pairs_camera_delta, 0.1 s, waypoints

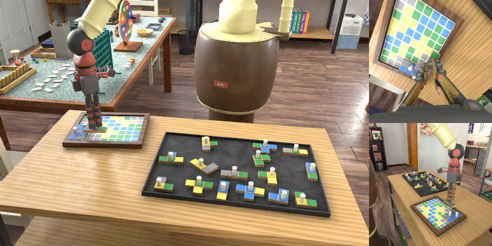R -313 -6 1143, 1 86 50, 48 44 -76, 12. Camera 668, 0 -86 -51

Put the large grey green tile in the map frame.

position x=+0 y=+21 z=+14 rotation rx=+0.3 ry=-0.4 rz=-0.3 grip=-11
